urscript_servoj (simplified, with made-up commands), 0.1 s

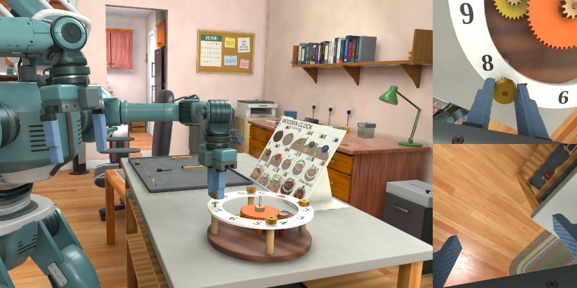R joints 140 51 -110 119 -60 91 -117, 363 -199 283, 12 0 -99, 0 100 0, 110. L joints 92 29 -86 85 -89 95 112, 512 124 130, 0 0 -100, 82 -57 0, 25. Torso joints 325. Base. Camera 845 -752 424, -35 92 -17, 93 36 3
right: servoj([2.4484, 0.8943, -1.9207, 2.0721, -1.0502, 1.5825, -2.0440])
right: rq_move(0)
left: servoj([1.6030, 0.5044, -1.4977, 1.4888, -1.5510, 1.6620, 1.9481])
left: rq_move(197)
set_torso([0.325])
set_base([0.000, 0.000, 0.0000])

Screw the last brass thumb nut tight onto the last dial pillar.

left: servoj([1.6012, 0.5062, -1.4985, 1.4919, -1.5518, 1.6613, 1.9475])
left: rq_move(255)
